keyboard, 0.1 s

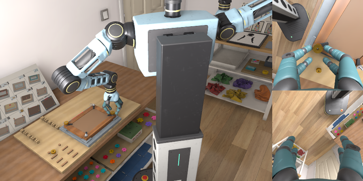R 462 479 1301, 0 100 0, -99 0 -14, 112, tips 19 -66 131, 19 66 131, -19 66 131, -19 -66 131. L -164 829 1060, 1 100 0, -99 1 17, 29, tips 19 23 131, 19 -23 131, -19 -23 130, -19 23 131. Base. Camera 904, -2 55 83, 100 4 0

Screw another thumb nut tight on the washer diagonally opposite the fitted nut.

L> a3 s1 q12 x1
